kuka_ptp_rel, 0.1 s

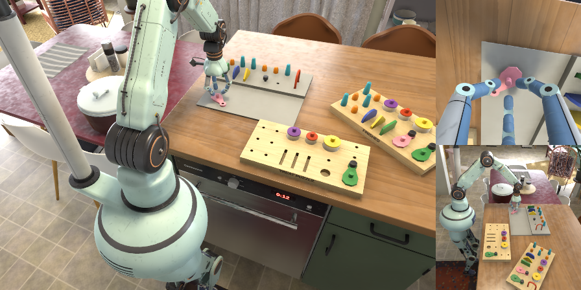R joints -6 32 101 -1 43 26, 503 56 974, 0 0 -100, 95 -32 0, 30, tips 0 -23 146, 20 11 146, -20 12 146. Torso joints 321. Base. Camera -344 -430 1690, 59 35 -73, 45 -89 -6

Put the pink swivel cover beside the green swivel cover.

PTP_REL {A1 -0.05, A2 0.57, A3 0.02, A4 -0.02, A5 -0.58, A6 0.06}
GRIP(26.0)
SET_thumb({thumb_x 0.0, thumb_y 2.1, thumb_z 0.0})
SET_index({index_x -2.5, index_y -2.3, index_z -1.1})
SET_middle({middle_x 2.6, middle_y -1.8, middle_z -1.3})
